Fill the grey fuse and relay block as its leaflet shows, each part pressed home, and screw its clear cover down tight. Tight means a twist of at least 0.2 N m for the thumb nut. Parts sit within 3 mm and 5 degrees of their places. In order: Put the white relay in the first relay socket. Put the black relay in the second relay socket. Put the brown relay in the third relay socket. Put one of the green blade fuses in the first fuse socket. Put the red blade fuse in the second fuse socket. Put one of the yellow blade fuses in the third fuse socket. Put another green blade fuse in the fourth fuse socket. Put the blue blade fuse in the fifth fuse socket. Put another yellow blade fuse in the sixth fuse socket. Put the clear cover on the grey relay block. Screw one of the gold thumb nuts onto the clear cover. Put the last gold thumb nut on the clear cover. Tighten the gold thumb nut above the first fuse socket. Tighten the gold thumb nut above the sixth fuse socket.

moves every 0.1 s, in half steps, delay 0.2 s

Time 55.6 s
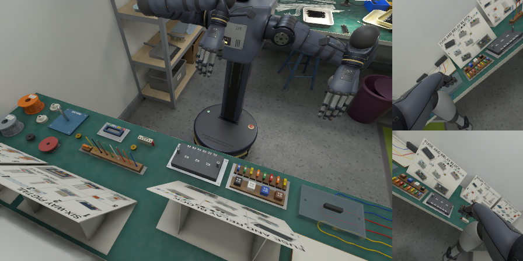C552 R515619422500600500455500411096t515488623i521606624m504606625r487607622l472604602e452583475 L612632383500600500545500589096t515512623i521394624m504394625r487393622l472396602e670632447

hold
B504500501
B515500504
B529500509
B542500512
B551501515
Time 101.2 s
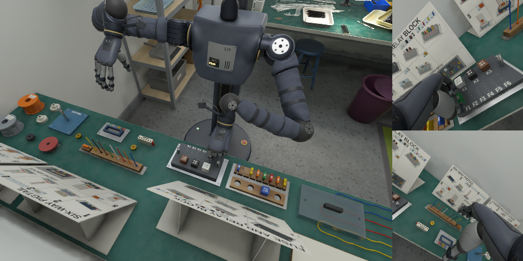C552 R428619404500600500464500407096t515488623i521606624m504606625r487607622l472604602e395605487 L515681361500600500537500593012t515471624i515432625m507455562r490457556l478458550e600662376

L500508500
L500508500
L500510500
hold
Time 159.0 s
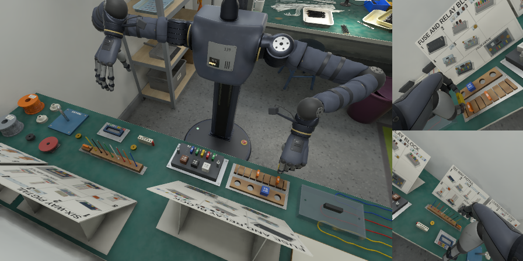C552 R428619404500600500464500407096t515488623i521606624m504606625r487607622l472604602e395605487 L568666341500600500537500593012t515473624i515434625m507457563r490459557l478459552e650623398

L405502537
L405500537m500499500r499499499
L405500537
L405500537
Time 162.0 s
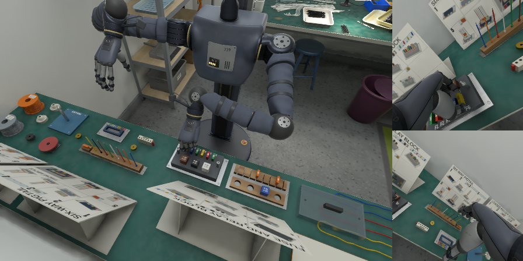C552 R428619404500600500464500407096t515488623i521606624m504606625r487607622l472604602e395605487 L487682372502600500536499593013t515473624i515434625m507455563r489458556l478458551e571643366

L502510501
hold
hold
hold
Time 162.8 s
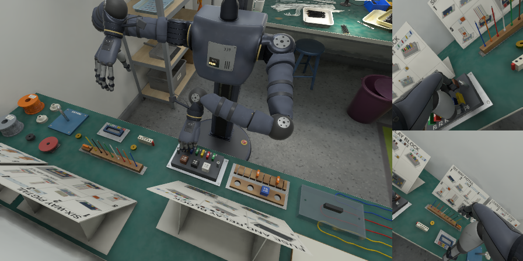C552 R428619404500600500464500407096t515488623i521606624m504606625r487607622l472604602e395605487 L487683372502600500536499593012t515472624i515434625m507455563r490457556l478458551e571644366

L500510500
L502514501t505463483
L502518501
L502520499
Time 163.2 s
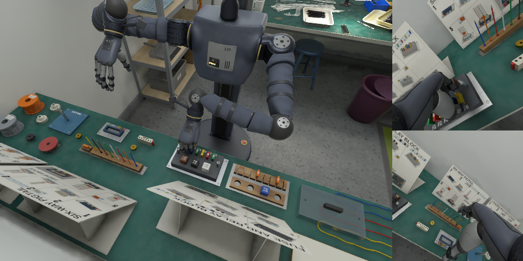C552 R428618405500600500464500407096t515488623i521606624m504606625r487607622l472604602e395605487 L487684372501600500536500593012t515471624i515434625m507455563r490457556l478458551e571644366

L501522498
L501524498e502502501
L500522500
L502522499
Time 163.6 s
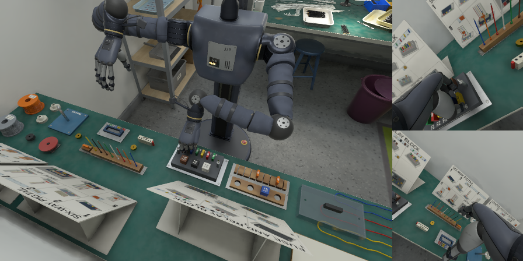C552 R428618405500600500464500407096t515488623i521606624m504606625r487607622l472604602e395605487 L487685372501600500536500593012t515471624i515434625m507455563r490457556l478458551e571644366

hold
hold
L501510498
L501498498
L501498498
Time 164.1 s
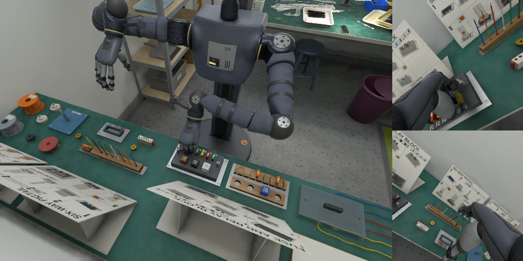C552 R428618405500600500464500407096t515488623i521606624m504606625r487607622l472604602e395605487 L487685372501600500536500593012t515471624i515434625m507455563r490457556l478458551e571644366

Lt503471488i505529488
Lt501489497i502510497
Lt500501500i500499500
Lt500502500i500498500
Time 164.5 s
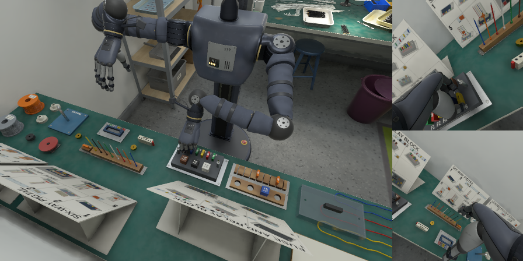C552 R428619404500600500464500407096t515488623i521606624m504606625r487607622l472604602e395605487 L487685372502600500536499593012t515472624i515434625m507455563r490457556l478458551e571644366

Lt500502500i500497500
Lt500503500i500497500
Li500497500
Li500499500
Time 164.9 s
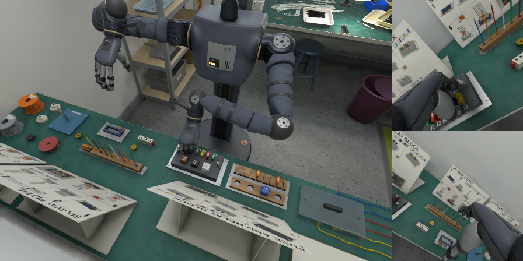C552 R428619404500600500464500407096t515488623i521606624m504606625r487607622l472604602e395605487 L487685372502600500536499593018t515475624i515431625m507455563r490457556l478458551e571644366

Lt500502500m500501505r500501502l501502502
Lm500501506r500502506l501502503
Lt500501500m500500506r500501504l501502506
Li500499500m499500506r500501503
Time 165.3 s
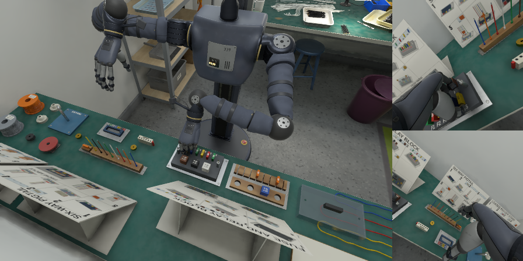C552 R428619404500600500464500407096t515488623i521606624m504606625r487607622l472604602e395605487 L487685372502600500536499593020t515478624i515430625m507456567r490458558l479460553e571644366

Lm499501505r500500502
Lm500500502r500500502l500500502
Lm500500502r500500502l500500502
L500496500r500500502
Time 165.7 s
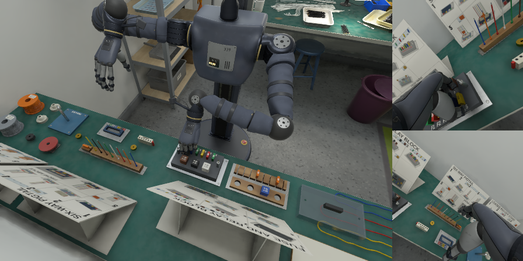C552 R428619404500600500464500407096t515488623i521606624m504606625r487607622l472604602e395605487 L487685372502600500536499593021t515478624i515428625m506456573r490459563l479461558e571644366

L500476500r500500502
L499454502r500500502
L501436502
L502430501r500501501
L500440500e492462492
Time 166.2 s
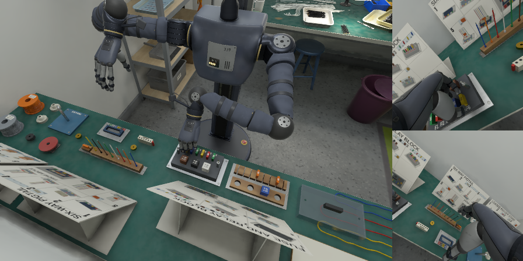C552 R428619404500600500464500407096t515488623i521606624m504606625r487607622l472604602e395605487 L487678372502600500536499593021t515478624i515428625m506456574r490459565l478461559e570640365

L500456500e496460491
L501476498e500472494
hold
L500500500
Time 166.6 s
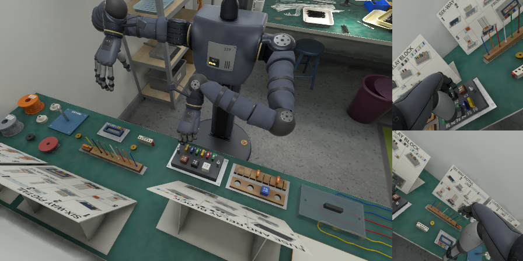C552 R428619404500600500464500407096t515488623i521606624m504606625r487607622l472604602e395605487 L488666372502600500536499593021t515478624i515428625m506456574r490460566l478461559e569633363

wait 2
Lt500501501i500499501m500500501
Lt500508502i501491502m500499510
Lt500520502i501479502m499488533
Lt500528499i504475500m498459547
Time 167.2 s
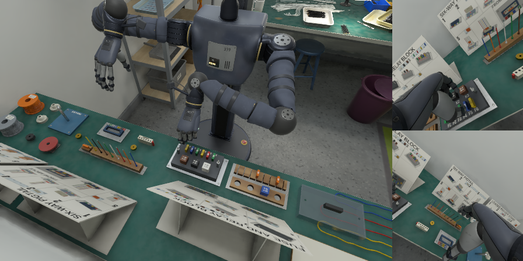C552 R428619404500600500464500407096t515488623i521606624m504606625r487607622l472604602e395605487 L487666372502600500536499593022t515479625i515427626m506457575r490460566l478461559e569632363

Lt500526497i505478497m500446539
Li507486497m501455517
Lm502473502
Lm501487499
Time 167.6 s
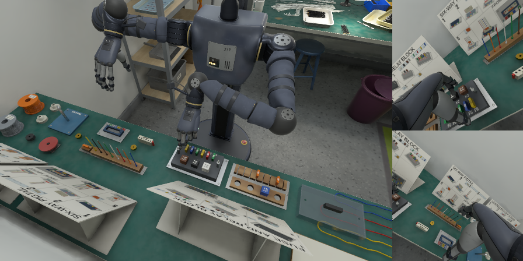C552 R428619404500600500464500407096t515488623i521606624m504606625r487607622l472604602e395605487 L487666372502600500536499593087t515508624i520400626m505412625r490460566l478461559e569632363

hold
hold
hold
L505500497t500497501i500501500m500501500
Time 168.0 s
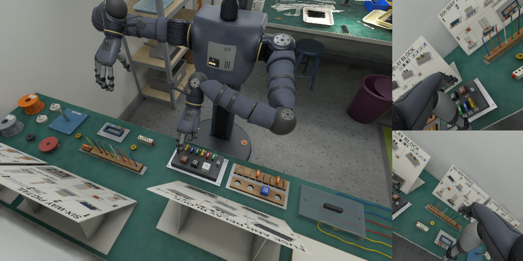C552 R428619404500600500464500407096t515488623i521606624m504606625r487607622l472604602e395605487 L487666372502600500536499593096t515512623i524395624m506394625r490460566l478461559e569632363

L526500486t500486501i500510501m500510500
L550502476t500484501i500512500m500513500
L573504466t500487500i500510499m500513500
L590504458t500489500i500509499m500512500e606498500
L595504455t500486500i500513500m500512500e616494507
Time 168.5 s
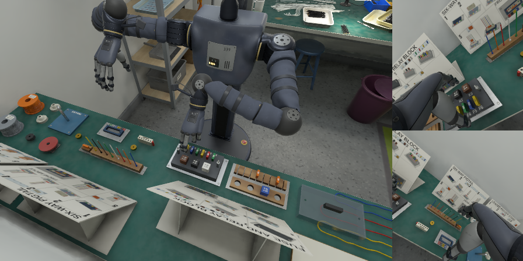C552 R428619404500600500464500407096t515488623i521606624m504606625r487607622l472604602e395605487 L495667368502600500536499593078t515498624i524406625m506404625r490460566l478461559e580633362

L593502455t500486500i500514500m500512500e616492515
L593502455t500489500i500513500m500512500
L595504455t500501500i500501500m500501500
L596504453500502500500t501494499i500503500m500503499r500500499
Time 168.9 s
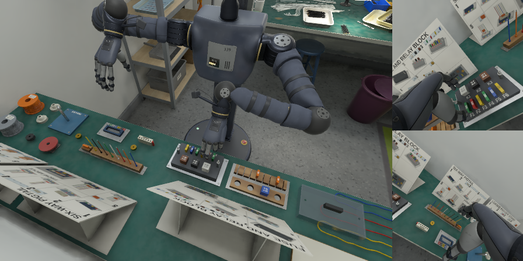C552 R428619404500600500464500407096t515488623i521606624m504606625r487607622l472604602e395605487 L515667358501600500536499593048t515483624i524421625m506419625r490460566l478461559e605632366

L594504453t500499500i500503500m500503500r500500501
L593504455t500497500
L593504455i500503500m500504500r500500501e588476557
L595504455t501493499i500503500r500500499
